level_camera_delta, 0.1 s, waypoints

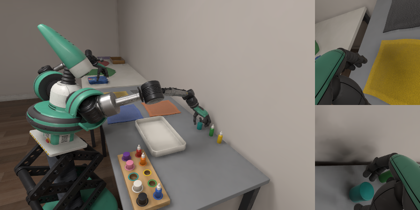R 311 588 987, 0 100 -1, 97 0 -26, 51, tips 15 14 124, 24 80 125, 7 80 125, -10 40 66, -22 39 60. L -431 433 1397, 1 100 0, -43 0 -90, 96, tips 15 12 123, 21 -106 124, 4 -106 125, -13 -107 122, -28 -104 102. Base. Camera 1446, 2 43 90, 100 -5 0

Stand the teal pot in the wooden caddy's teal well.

R499500500500500500491t500506500i500495500m500495500r500500500l501500500 L500499500500501500500 B500500500
